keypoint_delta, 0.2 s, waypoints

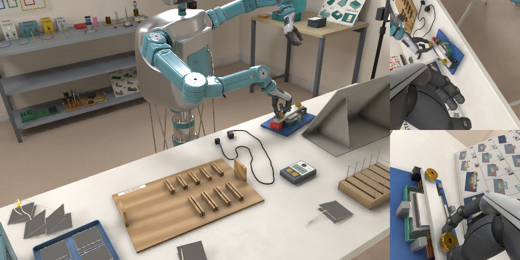R 332 711 1335, 0 100 0, 100 0 -4, 3, tips 4 34 124, 29 60 125, 6 44 69. L 499 514 1741, 67 73 -7, 48 -36 80, 22, tips 15 -28 124, 24 -65 125, 7 -66 125. Base. Camera 785, -3 50 87, 100 6 0

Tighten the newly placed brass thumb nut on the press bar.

R500500500504501499495501500t510504498i493494497m500500499 L500500500498501496502498504t500500500i500501500m500501500
